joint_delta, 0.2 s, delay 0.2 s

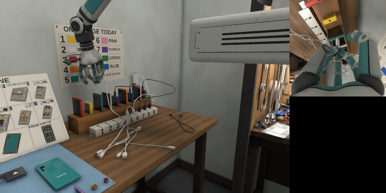R joints -9 59 66 -19 54 92, 746 39 220, 6 -26 -96, 30 -92 27, 1, tips 0 -6 145, 48 -15 147, 6 5 144, -4 9 146, -9 -1 146. Torso joints 851. Base. Camera -31 560 354, 65 -72 -23, -74 -67 -1

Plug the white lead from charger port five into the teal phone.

R491499509461491463499t500514490i500500500m491490491r507487491l513502492 B500500500
